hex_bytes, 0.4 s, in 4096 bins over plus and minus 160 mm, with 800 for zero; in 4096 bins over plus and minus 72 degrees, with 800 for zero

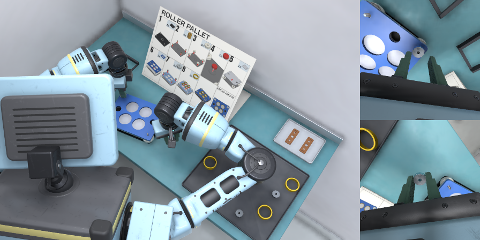R -49 1136 573, 0 100 0, -95 0 -31, 24. L -237 1158 798, 0 100 0, 0 -1 100, 36. Base. Camera 1231, -2 87 50, 100 2 0

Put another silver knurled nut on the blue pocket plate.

51CAB98037F97FC67BFF4800800800800800800AC0800800800
